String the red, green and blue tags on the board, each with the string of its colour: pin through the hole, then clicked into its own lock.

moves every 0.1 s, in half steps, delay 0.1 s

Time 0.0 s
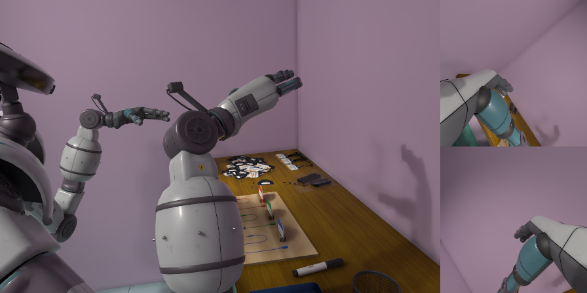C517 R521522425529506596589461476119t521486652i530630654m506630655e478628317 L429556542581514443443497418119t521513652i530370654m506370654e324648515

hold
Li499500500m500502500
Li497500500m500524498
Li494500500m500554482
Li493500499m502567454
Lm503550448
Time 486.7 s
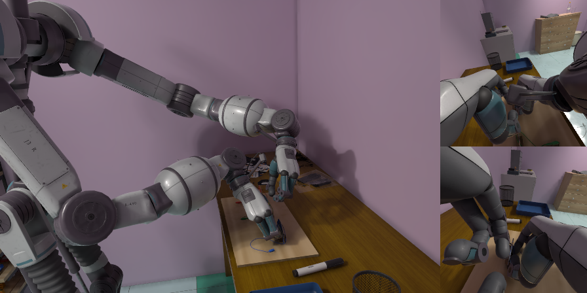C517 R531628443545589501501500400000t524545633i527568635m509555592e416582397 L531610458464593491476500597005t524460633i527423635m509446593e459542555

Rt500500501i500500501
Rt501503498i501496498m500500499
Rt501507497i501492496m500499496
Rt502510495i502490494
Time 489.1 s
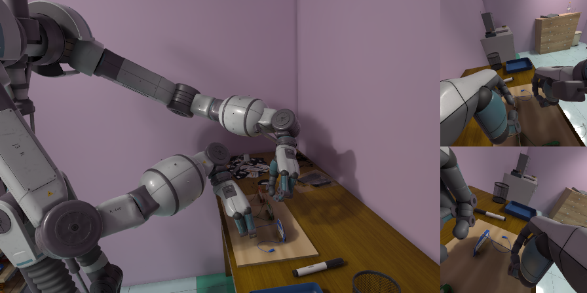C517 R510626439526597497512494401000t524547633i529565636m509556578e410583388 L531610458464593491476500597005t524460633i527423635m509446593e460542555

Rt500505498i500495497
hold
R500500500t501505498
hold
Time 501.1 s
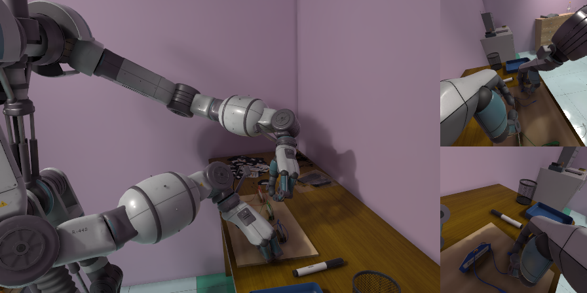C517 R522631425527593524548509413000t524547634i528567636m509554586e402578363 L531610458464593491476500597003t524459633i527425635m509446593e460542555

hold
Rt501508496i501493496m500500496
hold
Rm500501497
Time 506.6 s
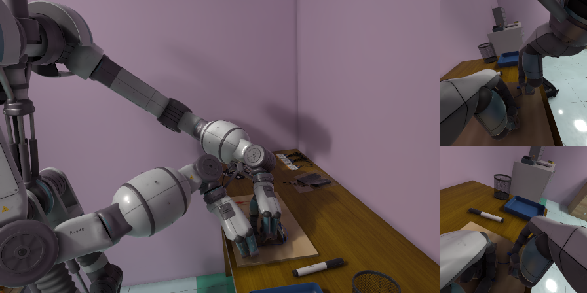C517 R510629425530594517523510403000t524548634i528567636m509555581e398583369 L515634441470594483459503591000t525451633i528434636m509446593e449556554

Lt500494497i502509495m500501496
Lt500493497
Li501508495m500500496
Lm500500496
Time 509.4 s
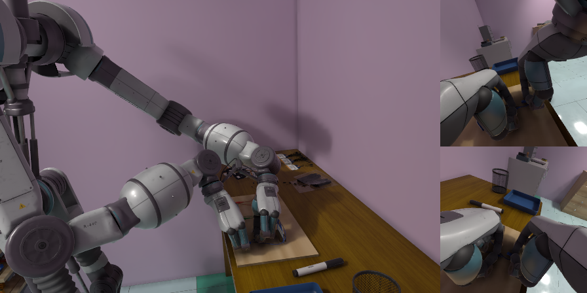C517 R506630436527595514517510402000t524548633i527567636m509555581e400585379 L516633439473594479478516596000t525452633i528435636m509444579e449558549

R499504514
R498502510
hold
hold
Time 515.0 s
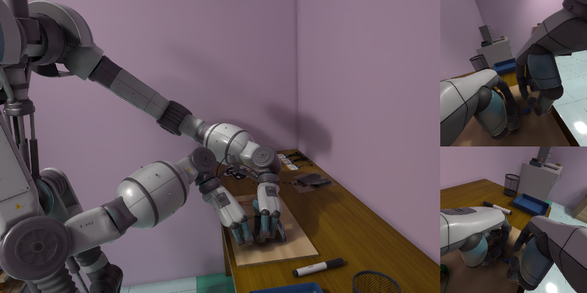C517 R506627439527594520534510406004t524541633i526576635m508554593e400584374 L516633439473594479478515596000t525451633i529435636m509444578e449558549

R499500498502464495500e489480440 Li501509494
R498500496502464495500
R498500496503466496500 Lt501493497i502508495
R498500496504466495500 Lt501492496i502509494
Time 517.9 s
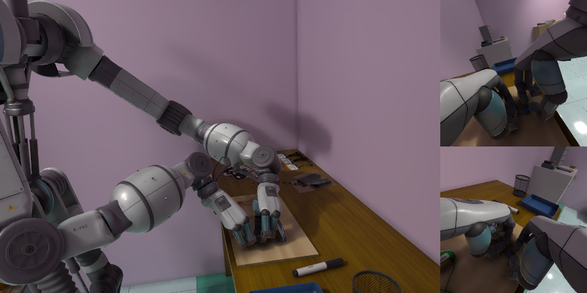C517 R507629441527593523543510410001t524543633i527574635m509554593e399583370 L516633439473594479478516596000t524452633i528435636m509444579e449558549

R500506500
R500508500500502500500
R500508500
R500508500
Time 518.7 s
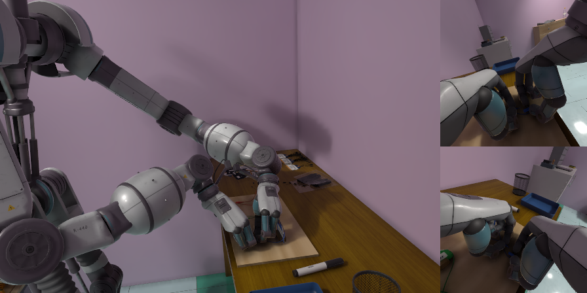C517 R507631441528593523542509410001t524543633i527573634m509554593e398583371 L516633439473594479478516596000t524452633i528435636m509444579e449558549

hold
Rt500502500
R502504504t500505500i500497501
Ri500496501
Rt500504500i500496501
Rt500503501i500496501
Rt500503500i500496500
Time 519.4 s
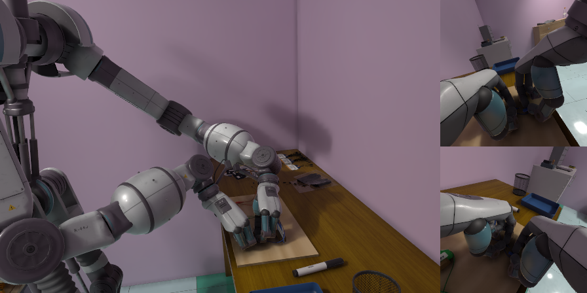C517 R507631441527593522542509410000t524547633i527570635m509554593e398583371 L516633439473594479478516596000t524452633i528435636m509444579e449558549

Rt500501499i500498499m500500499
Rt501503498i501496498m500500497
Rm500499496
Rm500500496
Rm500500496
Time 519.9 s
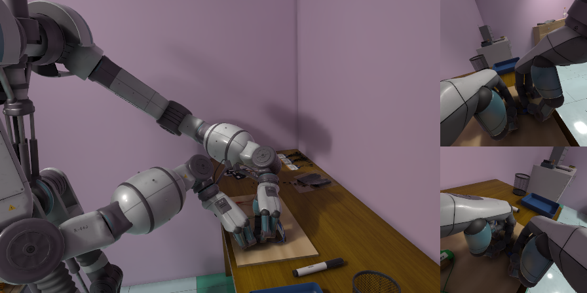C517 R507631441527593523542509410000t524548633i528568635m509554590e398583371 L516633439473594479478516596000t524452633i528435636m509444579e449558549

hold
R498502501
R498500501501502502500
R499496498501506502500
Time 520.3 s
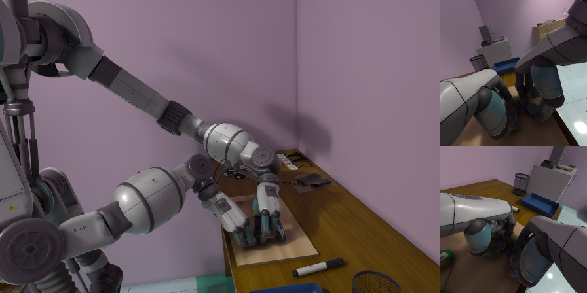C517 R507631441527593523542510410000t524548633i528568635m509554587e398583371 L516633439473594479478516596000t524452633i528435636m509444579e449558549

R499494498499514503500t500504498m500500498
R498496496498524505500m500500497
R497500495499532507500m500500497e513510541
R499502494498528505500i500496498m500500497 Lt501494498i501507496
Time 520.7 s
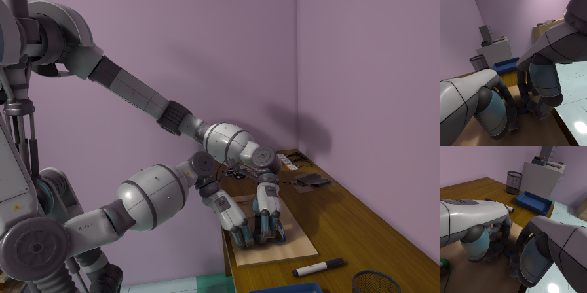C517 R507631440527594519530511405000t524548633i528568635m509554584e399585375 L516633439473594479478516596000t524452633i528435636m509444579e449558549

R501502493497522504500t501505498m500500497 Lt501495498
R500500496497512504500t501504498m500501497 Lt501494497
Rt501503499i501497499 Li502508495
Lt501496498i501506496
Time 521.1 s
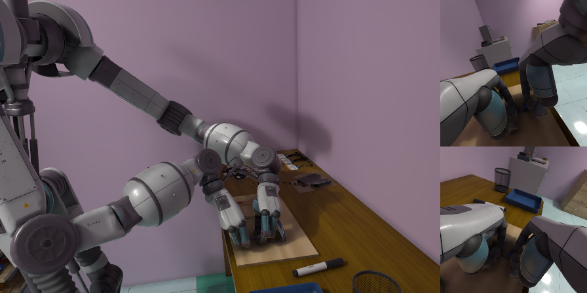C517 R506631439527595515517511402000t524548633i527568635m509555581e401586381 L516633439473594479478516596000t524452633i528435636m509444579e449558549

R500502500m500500501 Li501505497
hold
R501502502501500497500
R501502502501500493500 L498502501499500503500m500500501
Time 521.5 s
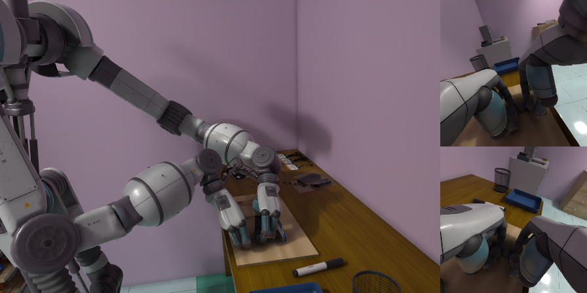C517 R507631439527595515517510402000t524548633i528568636m509555581e401586381 L516633439473594479478516596000t524452633i528435636m509444579e449558549

R500502500502500490500 L497502499500500504500
R500502500502500490500 L497502499500500504500t501495498i501506496
R502502499500500491500 L497502499t501494498i501507496
R503502501500500491500 L498502501499500503500t501496499i501505497m500500499
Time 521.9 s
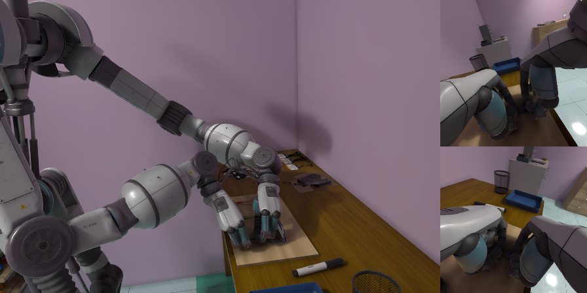C517 R507631439533593516517510402000t524548633i528568636m509555581e399587380 L516633439471593479478515596000t524452633i528435636m509444580e449558548

L498502501t501496498
Lt501495498i501507496
Lt501494497
Li502508495
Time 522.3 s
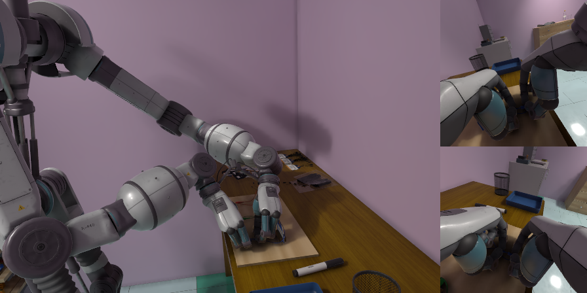C517 R507631439536592515518510402000t524548633i528568636m509555581e398587380 L516633439470593478478515596000t524452633i528435636m509444579e449558548

Lt502492496i502509494
hold
L497502499
R503500501
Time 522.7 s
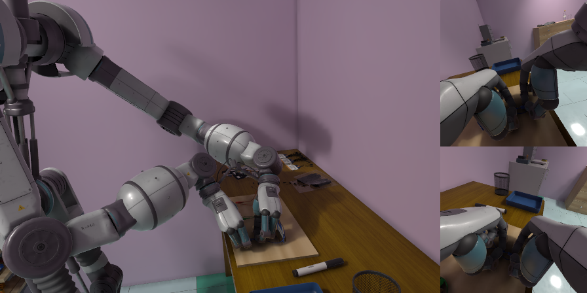C517 R507631439536592516518510402000t524548633i528568636m509555581e397587380 L516633439470593478478515596000t524452633i528435636m509444579e449558548

hold
Rt500504498i500497498 L497502499
Ri500496498m500500499
Rt501505497
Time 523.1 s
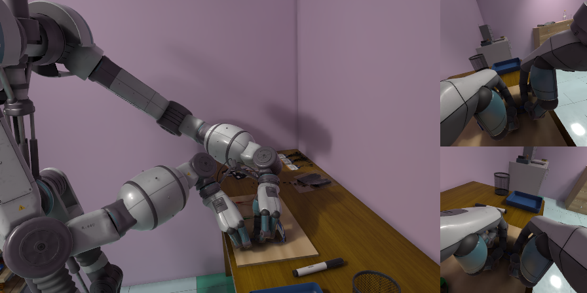C517 R508631439536592516518510402000t524548633i528568636m509555581e398587380 L515633439470593478478515596000t524452633i528435636m509444579e449558548

Rt501506497i501495497m500501498
Rt501507497i501494497 Lt501489495i502512493
Ri501494496 Lt503483490i504518488m500500501
Rm500500499 Lt503479487i503521484
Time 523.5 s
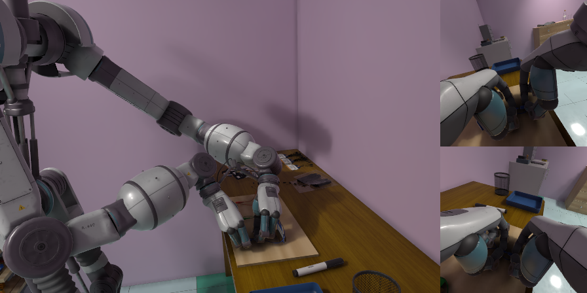C517 R508631439536592516518510402000t523548633i527568636m509556580e398587380 L515633439470593478478515596000t525451633i531435636m509444579e449558548

Rt502506497i501495497 L496500500t503479487
Rt502505497
Ri501496498 L497502499i504521484m500500499
hold
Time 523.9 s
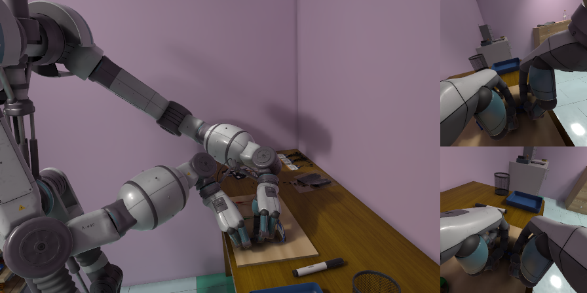C517 R508631439536592516518510402000t523548633i527568635m509556579e398587380 L515633439470593478478515596000t523451633i528435636m509444580e449558549

Rt502506497i501495497
Rt502507497i501494497 L497502499
hold
Rt502507496
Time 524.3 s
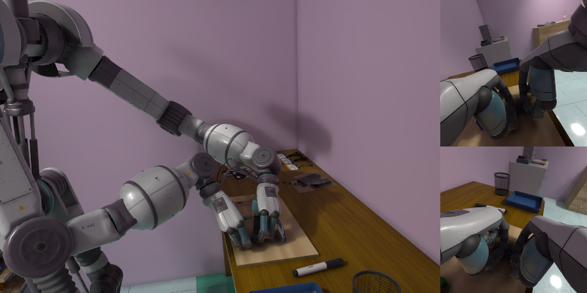C517 R508631439536592516518510402000t524548633i528568635m509556579e398587380 L515633439470593478478515596000t523451633i528435636m509444579e449558549

Lt505481489i504520486
R499502498500498500500 L499502498504500503500t504484491i503516488
R497500499500496500500 L502502499506500503500t504487493i503514490
R495500498501494502500t502506497i501495497 L502504499509498504500t503489494i502513492
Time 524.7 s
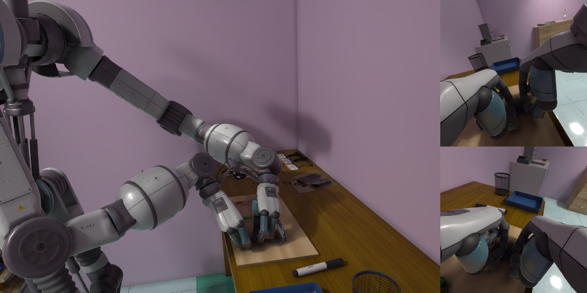C517 R508631439536592516518510402000t524548633i528568635m509556579e398587380 L515633439469593479477514596000t523451633i528435636m509444579e449558548

R493500499503492501500t501504498i500497498 L503508501512498505500t502492496i501509494m500500499
R494502497501492502500t500503498m500500501 L503510501509500504500t502494497i501507495
R494506497500492500500m500500502 L501510502506500503500t502497499i501505497m500501502
R496506497500492500500 Lm500501505
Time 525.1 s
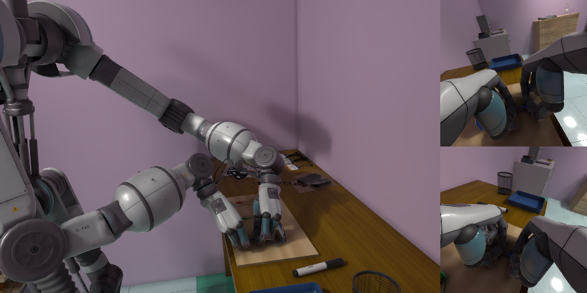C517 R506631439534592518524510403000t524548633i527568635m509556579e396586377 L515634439466593486476506597000t523451632i528435636m509444578e452556546

R499506498t501504498 Lm500501506
Rt501505498e505496493
Ri501496499m500500499 Lm500500503
Rt501506497i501496498 Li500505497
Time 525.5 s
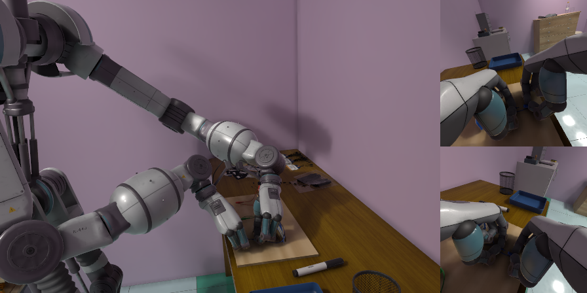C517 R505632439534592519527510404000t524547633i528568635m509556581e396586375 L515634439466593487476505597000t524451632i529435636m509445584e452556546

Rt501507497i501495498m500500498
Rt501505498i501496498m500500499
Rt500502499i500499499m500500501 Lt501499500i501502498m500500502
Rt500499500i500501500m500500501 Lt501503501i500496499m500500503
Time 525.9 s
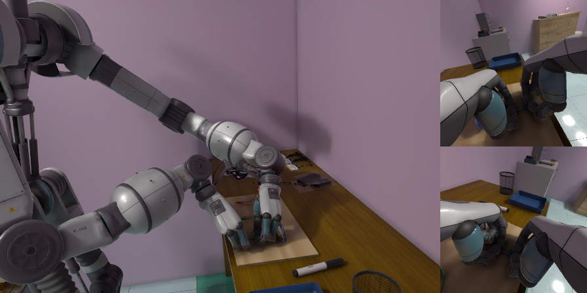C517 R505632439534592519527510404000t525547633i528568635m509556579e396586375 L515634439466593487476505597000t524451632i528435636m509445585e452556546

Lt500506501i499493499
Rt500498500i500501500 Lt500507502i499493500m500500506
Ri499502500 Lt500508503
Rt500496500i499504500 Lt500508503
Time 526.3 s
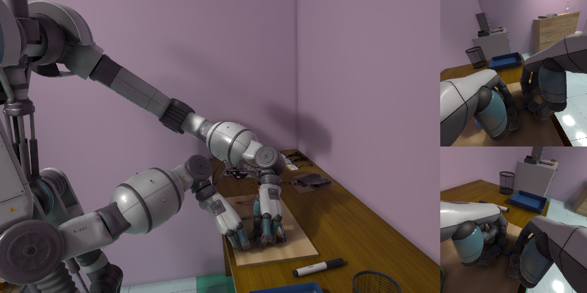C517 R505632439534592519527510404000t524546633i528568634m509556580e396586375 L515634439465593487476505597000t525452631i527428635m509446590e452556546

Ri499505501 Lt499508503
Rt500496501 Lt499508504
Rt500499500i499504502
Rt500501500 Lt498507504
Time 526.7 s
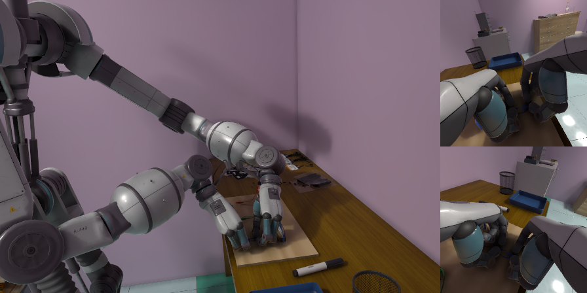C517 R506632439534592519527510404001t524542633i527571634m509556580e396586375 L515634439466593487476505597000t525456632i527427635m509445593e452556546

hold
Ri500503502
Lt498506504
hold
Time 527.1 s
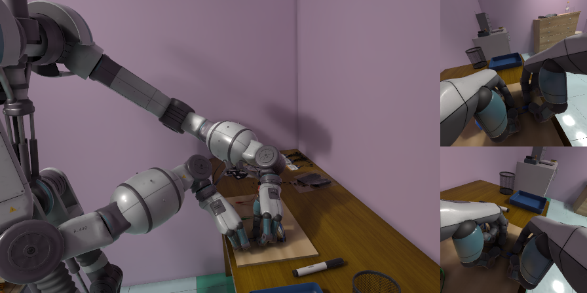C517 R506632439534592519527510404000t524544633i527572634m509556580e396586375 L515634439465593487476505597000t525456632i527427635m509445593e452556546

hold
R503498501 L499506503t498506504
R503494501i499502502 L501504502500498500500
R505496502500498500500 Lt498506504
